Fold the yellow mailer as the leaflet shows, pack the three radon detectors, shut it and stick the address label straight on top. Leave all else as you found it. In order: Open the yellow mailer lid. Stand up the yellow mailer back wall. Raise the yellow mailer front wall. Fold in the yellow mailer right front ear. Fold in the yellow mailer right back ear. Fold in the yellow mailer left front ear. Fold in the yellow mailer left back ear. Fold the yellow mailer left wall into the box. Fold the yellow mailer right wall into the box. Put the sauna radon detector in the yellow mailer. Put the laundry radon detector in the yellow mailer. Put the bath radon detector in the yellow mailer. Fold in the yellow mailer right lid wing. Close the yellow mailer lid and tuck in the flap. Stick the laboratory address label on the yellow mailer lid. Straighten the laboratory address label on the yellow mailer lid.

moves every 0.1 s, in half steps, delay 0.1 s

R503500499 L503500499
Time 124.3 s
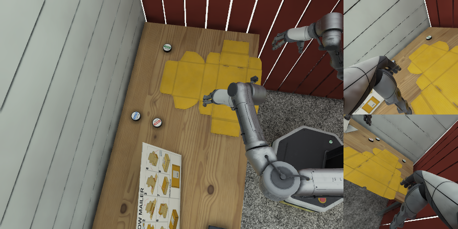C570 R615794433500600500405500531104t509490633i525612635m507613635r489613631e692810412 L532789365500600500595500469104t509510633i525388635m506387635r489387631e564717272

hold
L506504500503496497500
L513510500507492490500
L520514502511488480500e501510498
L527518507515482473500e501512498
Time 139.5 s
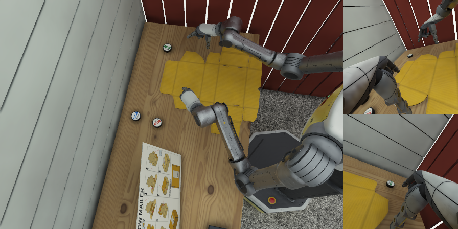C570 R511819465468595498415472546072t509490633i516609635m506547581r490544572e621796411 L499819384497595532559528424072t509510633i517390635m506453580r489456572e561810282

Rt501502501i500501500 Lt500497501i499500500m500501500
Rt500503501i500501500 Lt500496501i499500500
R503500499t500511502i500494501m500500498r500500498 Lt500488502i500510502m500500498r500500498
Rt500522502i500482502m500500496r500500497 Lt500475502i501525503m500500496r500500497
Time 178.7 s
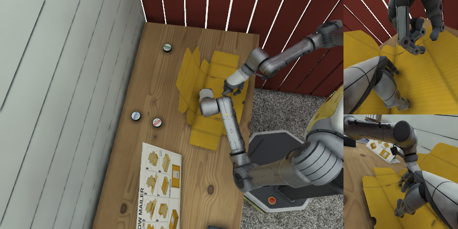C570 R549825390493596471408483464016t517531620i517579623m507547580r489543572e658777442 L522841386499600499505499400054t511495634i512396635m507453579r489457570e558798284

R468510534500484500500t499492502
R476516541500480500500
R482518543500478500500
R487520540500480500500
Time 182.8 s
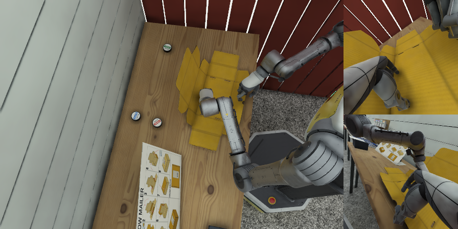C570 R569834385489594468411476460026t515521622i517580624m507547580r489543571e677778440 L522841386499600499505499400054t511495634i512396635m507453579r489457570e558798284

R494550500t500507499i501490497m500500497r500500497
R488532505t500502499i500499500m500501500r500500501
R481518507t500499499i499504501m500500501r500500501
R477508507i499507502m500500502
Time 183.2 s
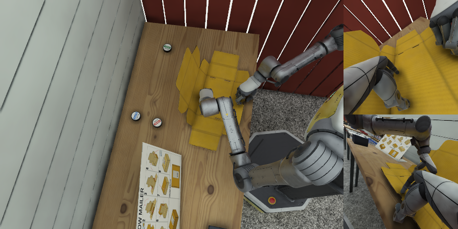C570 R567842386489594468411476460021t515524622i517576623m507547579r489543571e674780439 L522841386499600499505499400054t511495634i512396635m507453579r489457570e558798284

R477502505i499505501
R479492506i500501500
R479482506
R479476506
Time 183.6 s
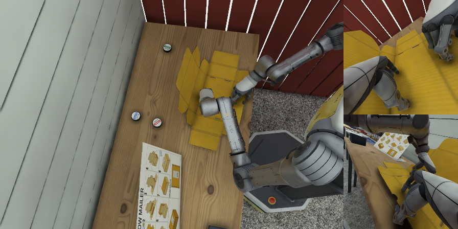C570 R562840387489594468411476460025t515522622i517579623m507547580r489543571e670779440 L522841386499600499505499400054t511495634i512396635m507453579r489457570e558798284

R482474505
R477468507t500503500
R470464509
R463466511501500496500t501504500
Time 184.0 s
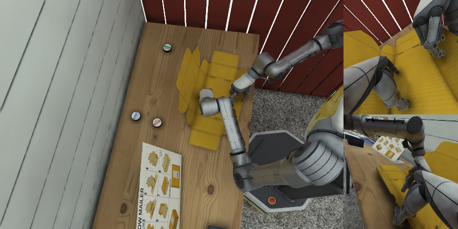C570 R558834388489594468411476461027t515520622i517579623m507547580r489543571e667778441 L522841386499600499505499400054t511495634i512396635m507453579r489457570e558798284

R458470512502500494500t501505500
R451474514504500493500t501506500
R449480515504498493500
R453490523504492495500t501506499
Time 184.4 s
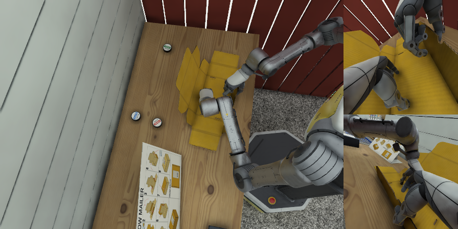C570 R550829391493595470410481460026t515521623i517579623m507547580r489543571e657775444 L522841386499600499505499400054t511495634i512396635m507453579r489457570e558798284

R461496531501484496500t501506499
R468500542501480498500
R472504548500478500500
R477510545500478500500
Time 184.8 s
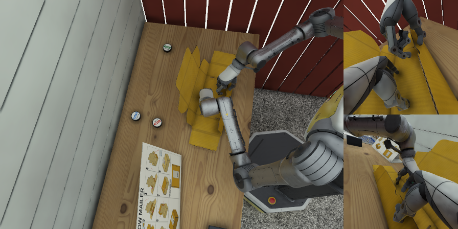C570 R543829398498595470416483449021t516526622i517579623m507547580r489543571e645765451 L522841386499600499505499400054t511495634i512396635m507453579r489457570e558798284

R480514542500480500500t500500499
R483518532500484500500
R484520524500488500500t500498500
R484522522500490500500t499497501
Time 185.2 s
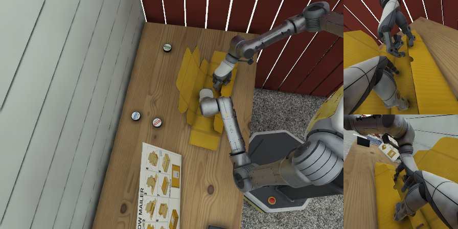C570 R540832404502595470422483440019t516527620i517579623m507547580r489543571e638761452 L522841386499600499505499400054t511495634i512396635m507453579r489457570e558798284

R483522526502492501500t499496502
R487520521t499494503
R496514513t498492503
R512498508t498489504
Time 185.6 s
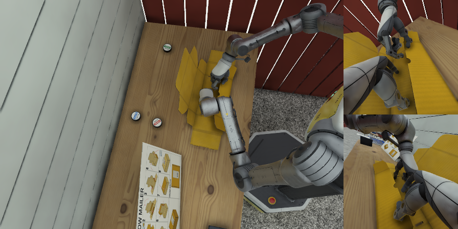C570 R539833406503596471424483437017t517530619i517579623m507547580r489543571e635761451 L522841386499600498504498400053t511493634i512394634m507453579r489457570e558798285

R526482504t498488504
R539466498t498488504
R542452494t499491502i500501500
R543446503502502501500t499494501i500502500
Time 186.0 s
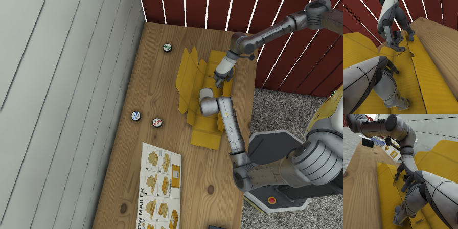C570 R545826406502596471424483437030t514516624i517579623m507547580r489543571e643758455 L522841387499600499505499400053t511494634i513395634m507453579r489457570e558798284

R542448513506504502500t499495500i499504500
R538456520510506503500t499497500i499504501
R531464522510508503500t500501500
R529470522508508502500t500502502i500503503
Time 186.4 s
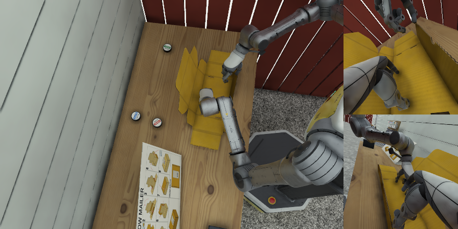C570 R552817411499597477422485440037t513512624i516584624m507547580r489543571e653752461 L522841387499600499505499400053t511494634i512395634m507453579r489457570e558798284

R526474519508508502500t500503502
R517484512
R505494504
hold
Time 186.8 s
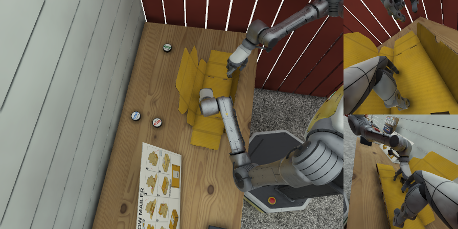C570 R556813414497598480420486442035t513515626i516586627m507547580r489543571e658750463 L522841387499600499504499400053t511494634i512395634m507453579r489457570e558798284

hold
hold
Re509530484
Re519568462
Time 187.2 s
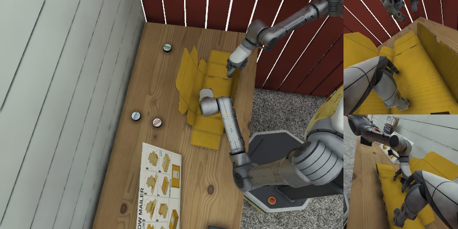C570 R556813414497598480420486442035t513515626i516586627m507547580r489543571e659752462 L522841387499600499505499400053t511494634i512395634m507453579r489457570e558798284

Re522588446
Re516590438
Re508588429
Re500586420
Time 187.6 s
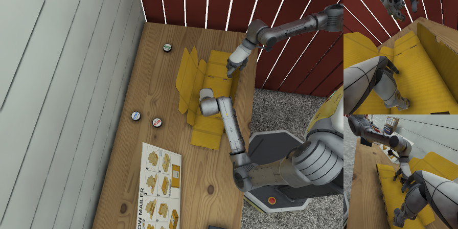C570 R556813414497598480420486442035t514515626i516586627m507547580r489543571e662770449 L522841387499600499505499400053t511494634i513395634m507453579r489457570e558798284

Re493582416
Re484578411
Re476572404
Re474554418
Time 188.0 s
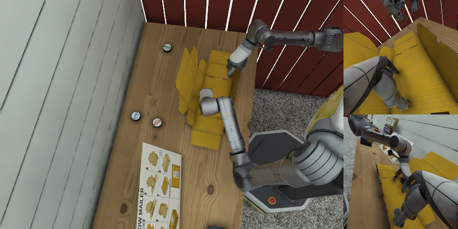C570 R556813414497598480420485442035t514515626i516586627m507547580r489543571e660786431 L522841387499600499505499400053t511494634i513395634m507453579r489457570e558798284

hold
hold
hold
hold
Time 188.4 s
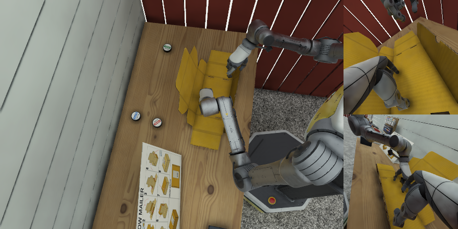C570 R556813414497598480420486442035t514515626i516586627m507547580r489543571e658789425 L522841387499600499505499400053t511494634i513395634m507453579r489457570e558798284

Rt501506501i500506501m500500503
Rt504528504i502521503m499503522r500499511
Rt509556498i506549492m497541552r498515543
Rt514573480i509553483m497599539r494565556
Rt512559474i509537482m499607506r493603527
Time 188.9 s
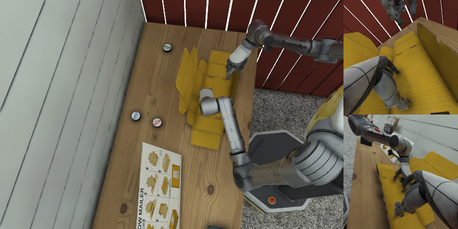C570 R556813413497598480420486442025t520555630i520624625m504568625r488548604e658789426 L522841387499600499505499400053t511494634i513395634m507453579r489457570e558798284

Ri507516489r494594488
Ri504508492
Rt500502498i499498502m501501499
Rt499492500i492471521m500466518r501488509
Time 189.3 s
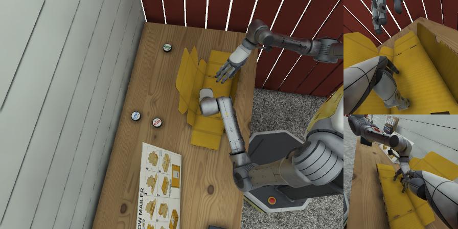C570 R556813413497598480420486442038t529601605i528651608m504660616r481654608e658789426 L522841387499600499505499400053t511494634i513395634m507453579r489457570e558798284

Rt496476496i489435530m500418512r503435522
Rt494456486i493419520m501398470r507398492
Rt495458484i498437505m502429449r507412455
Rt497474486i502464497r508458449
